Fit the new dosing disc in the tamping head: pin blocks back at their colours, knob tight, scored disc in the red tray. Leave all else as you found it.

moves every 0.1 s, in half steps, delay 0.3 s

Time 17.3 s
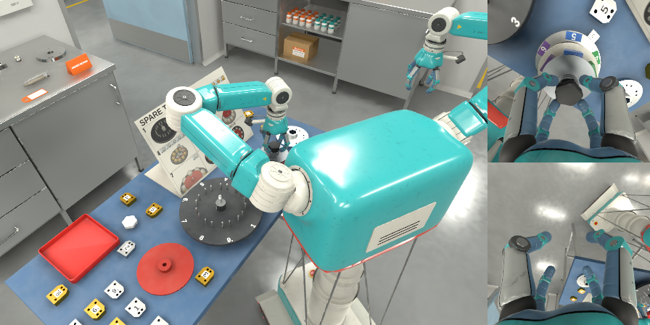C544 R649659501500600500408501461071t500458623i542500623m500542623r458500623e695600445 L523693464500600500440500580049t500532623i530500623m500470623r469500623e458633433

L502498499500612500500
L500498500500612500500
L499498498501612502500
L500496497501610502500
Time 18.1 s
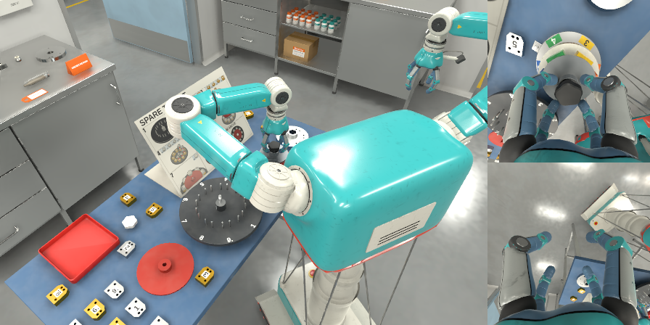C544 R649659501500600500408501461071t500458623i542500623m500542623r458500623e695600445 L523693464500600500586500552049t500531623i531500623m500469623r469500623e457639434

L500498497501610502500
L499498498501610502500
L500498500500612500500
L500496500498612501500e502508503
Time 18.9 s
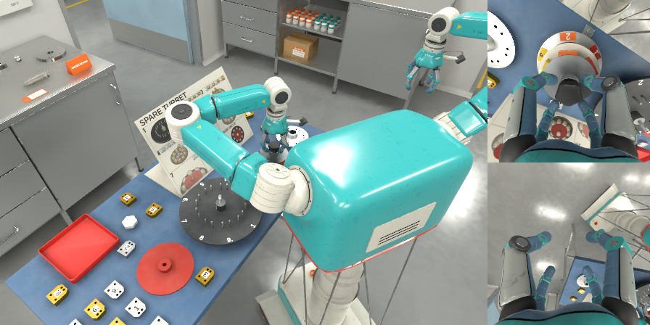C544 R649659501501600500408501461071t500458623i542500623m500542623r458500623e695600446 L522693464500600500551500414049t500531623i531500623m500469623r469500623e457644435

L500496500501610502500e501506502
L502496499501602502500
L502498499500566500500
L500500497500524500500
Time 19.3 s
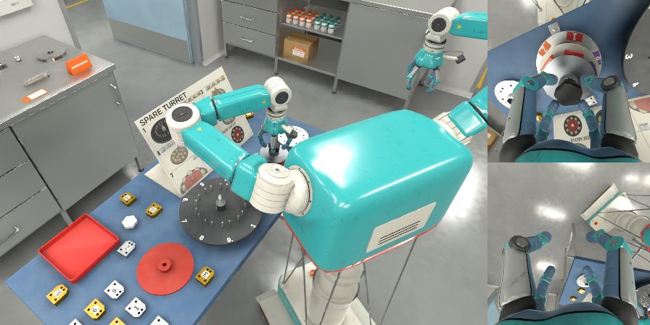C544 R649659501500600500408501461071t500458623i542500623m500542623r458500623e695600445 L523693464500600500461500408049t500531623i531500623m500469623r469500623e457647435

hold
hold
L500496500500502500500t500496500i495500500m500505500r505500500
Lt500495500r506500500
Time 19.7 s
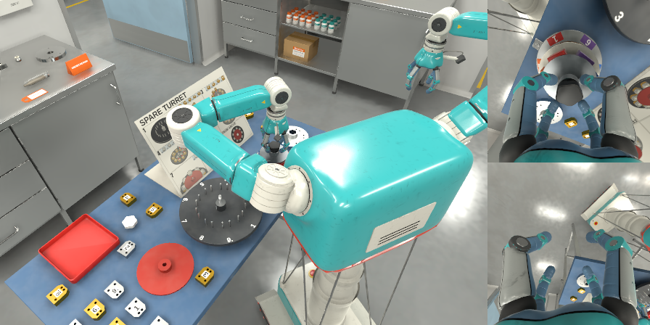C544 R649659501501600500408501461071t500458623i542500623m500542623r458500623e695600445 L523693464500600500428500430049t500531623i531500623m500469623r469500623e457648435

Lt500495500i495500500m500505500
Lt500495500i495500500m500505500r506500500
Lt500495500i495500500m500505500r506500500
L502498499500494500500t500499500i494500500m500505500r506500500
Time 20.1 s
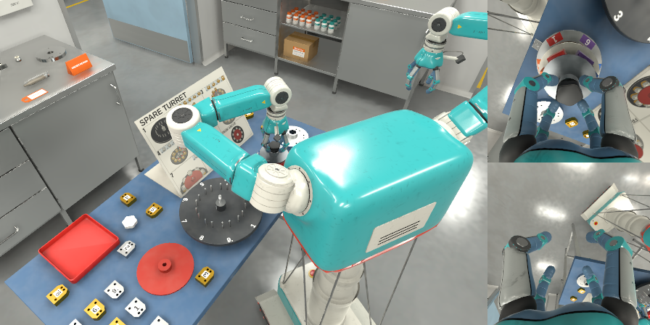C544 R649659501501600500408501461071t500458623i542500623m500542623r458500623e695600446 L523693464500600500428500431042t500528623i527500623m500472623r473500623e457648435

L502498499500454500500t500499499i498500499m500502499r503500499
L502498499500412500500t500487494i482500491m500517492r518500491
L500498497500392500500t500476488i468500481m500531482r533500480e497488500
L500498497499390498500t500470482i461500471m500539472r541500470
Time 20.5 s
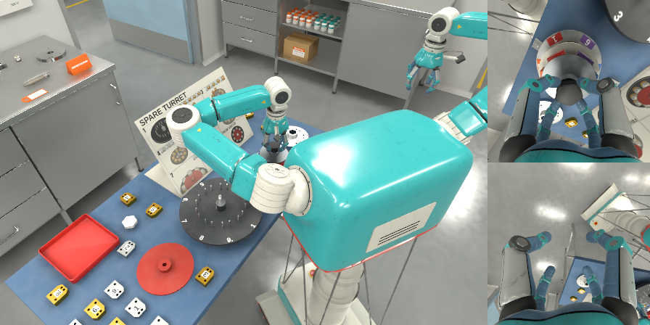C544 R649659501500600500408501461071t500458623i542500623m500542623r458500623e695600446 L523693464500600500432500427036t500525624i525500624m500476624r476500624e457647435

L502496499500388497500i461500472m500538473r540500471
L502496499502388499500e502486499
L502496499500390500500i462500473r539500471
L502496499499388498500
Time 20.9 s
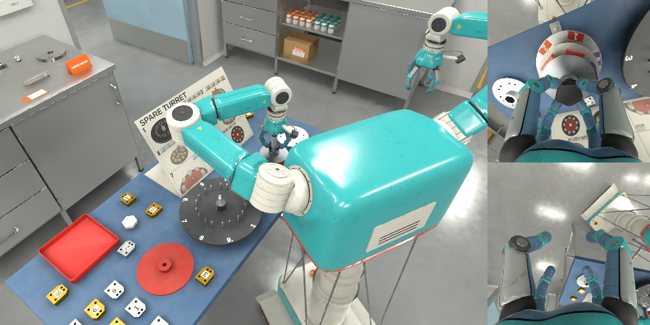C544 R649659501500600500408501461071t500458623i542500623m500542623r458500623e695600446 L523693464500600500505500400032t500523622i523500622m500478622r477500623e457645435

L502496499500388497500
L502496499502390499500e500484497
L502496499500388500500
L502496499499388498500
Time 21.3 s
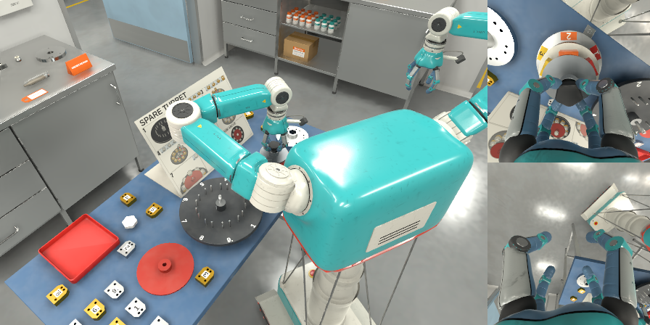C544 R649659501501600500408501461071t500458623i542500623m500542623r458500623e695600446 L523693464500600500577500437032t500523622i523500622m500478622r477500623e457643435

L502496499500388497500
L502496499502386499500e503482498
L502496499500388500500
L502496499500388500500
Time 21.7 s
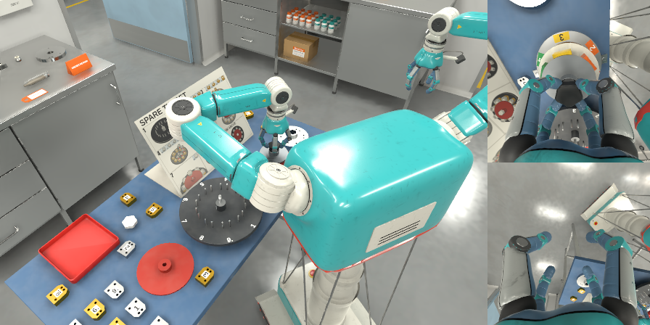C544 R649659501501600500408501461071t500458623i542500623m500542623r458500623e695600446 L522693464500600499599500515032t500523622i523500622m500478622r477500623e457640434

L502496499502388499500
L502496499502386499500
L502496499499390498500e502480496
L500496500499388498500
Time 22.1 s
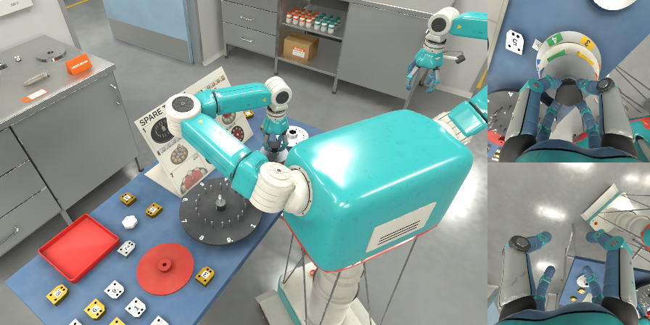C544 R649659501501600500408501461071t500458623i542500623m500542623r458500623e695600446 L523693464500600500564501577032t500523622i523500623m500478622r477500623e457637434

L502496499500388500500
L502496499500390500500
L500496500500388500500
L500496500500388500500
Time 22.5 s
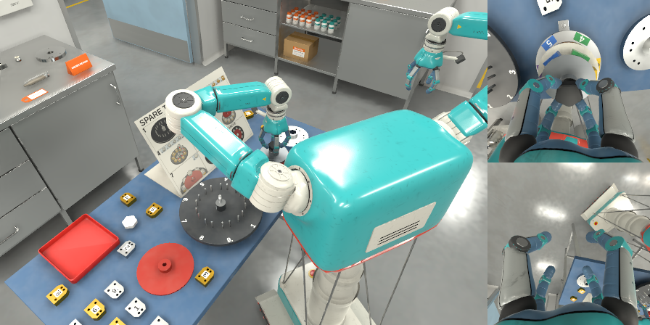C544 R649659501501600500408501461071t500458623i542500623m500542623r458500623e695600445 L523693464500600499474501597032t500523622i523500622m500478622r477500623e458633433

L502496499500388500500
L502496499502396499500
L500496500502436499500
L502496499500478500500
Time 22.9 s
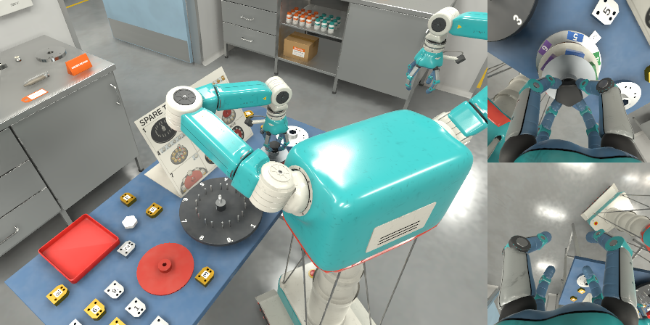C544 R649659501500600500408501461071t500458623i542500623m500542623r458500623e695600445 L523693464500600499416500555032t500523622i523500622m500478622r477500623e458631433

hold
hold
hold
hold
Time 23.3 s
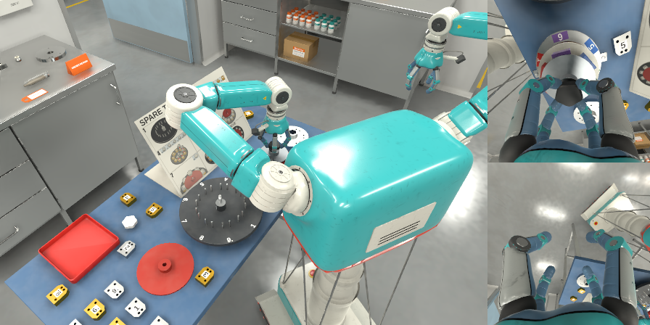C544 R649659501501600500408501461071t500458623i542500623m500542623r458500623e695600445 L523693464500600500400500508032t500523622i523500622m500478622r477500623e459629432

L500496500500498500500t500485493i478500489m500521489r523500488
L502496499500496500500t500499500i499500500m500501500r501500500
Lt500502500i501500500m500499500r499500500
L500496500500506500500t500502500i502500500m500498500r498500500
L500498500500546500500t500503500i503500500m500497500r497500500e500500500
L499498498501588502500t500505500i506500500m500494500r493500500
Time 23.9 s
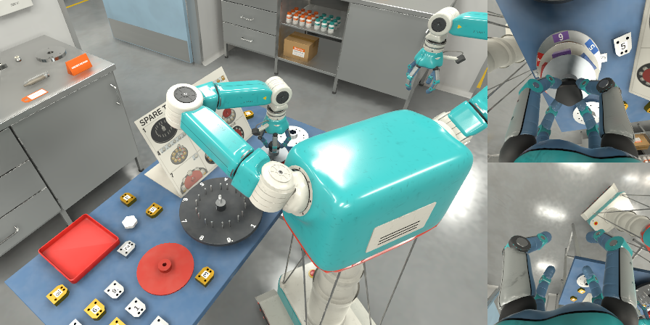C544 R649659501500600500408501461071t500458623i542500623m500542623r458500623e695600445 L523693464500600500400500507035t500524623i524500623m500476623r476500623e459629432

L500498497501608502500t500506500i506500500m500493500
L500498497500610500500t500503500m500495500r496500500
L500498500500610500500i502500500m500498500
L500498500501612502500
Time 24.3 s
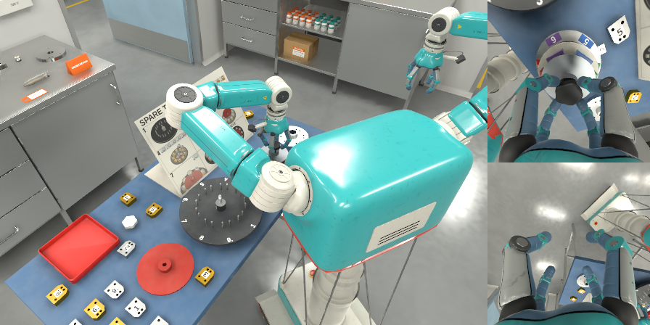C544 R649659501500600500408501461071t500458623i542500623m500542623r458500623e695600446 L523693464500600500413500549043t500529623i529500623m500472623r471500624e458631433

L502498499501612502500
L500498497501612502500
L499496498501612502500e498510501
L500498497500612500500
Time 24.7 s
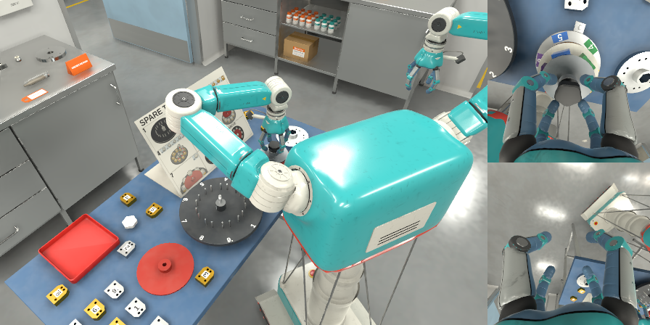C544 R649659501500600500408501461071t500458623i542500623m500542623r458500623e695600446 L523693464500600500467500594049t500531623i532500623m500469623r469500624e458634433

L502498499500612500500
L500498500501612502500
L500498500501612502500
L502498499501612502500
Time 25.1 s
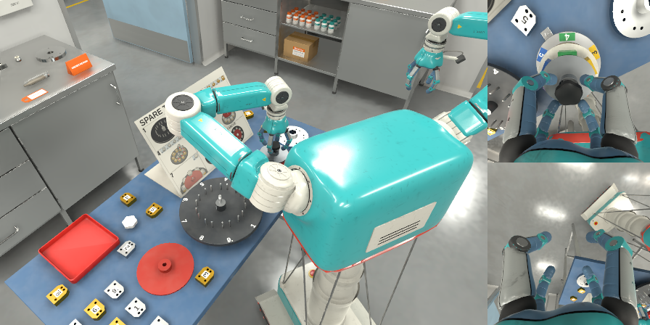C544 R649659501500600500408501461071t500458623i542500623m500542623r458500623e695600446 L523693464500600500557500582049t500531623i532500623m500469623r469500624e457638434

L502498499500610500500e501506502
L499496498498610501500
L499496498501612502500
L502498499501612502500
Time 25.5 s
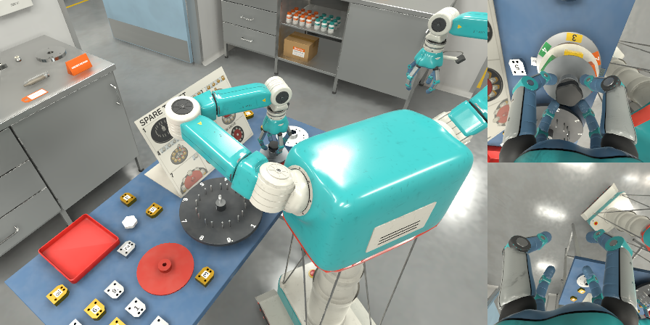C544 R649659501500600500408501461071t500458623i542500623m500542623r458500623e695600446 L523693464500600500598500522049t500531623i532500623m500469623r469500624e457640434

L502498499500612500500
L500498500500612500500
L499498498501612502500
L502498499501610502500
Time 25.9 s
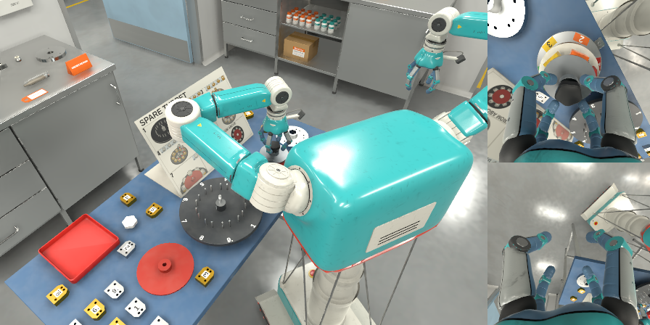C544 R649659501500600500408501461071t500458623i542500623m500542623r458500623e695600446 L523693464500600500582500442049t500531623i532500623m500469623r469500624e457642435

L502498499501612502500
L500498500501610502500e501504502
L499498498500610503500
L500496497498602501500
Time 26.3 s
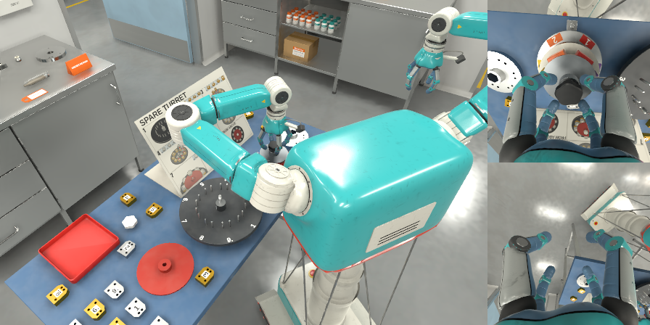C544 R649659501500600500408501461071t500458623i542500623m500542623r458500623e695600445 L523693464500600500501500400049t500531623i532500623m500469623r469500624e457646435

L502498499500564500500
L500498500500524500500
hold
hold
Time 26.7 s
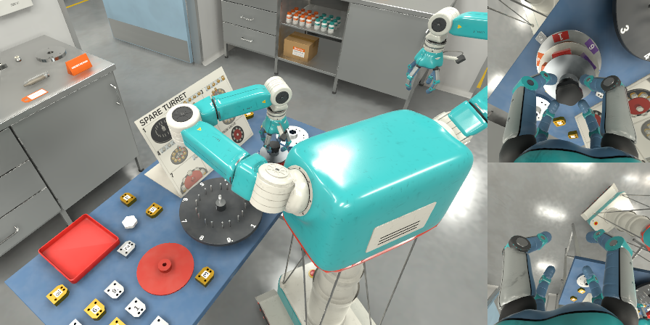C544 R649659501500600500408501461071t500458623i542500623m500542623r458500623e695600446 L523693464500600500432500427049t500531623i532500623m500469623r469500624e457647435

L500498497500502500500t500496500i496500500m500504500r505500500
Lt500495500i495500500m500505500r506500500
Li495500500r506500500
Lt500495500i495500500m500505500r506500500
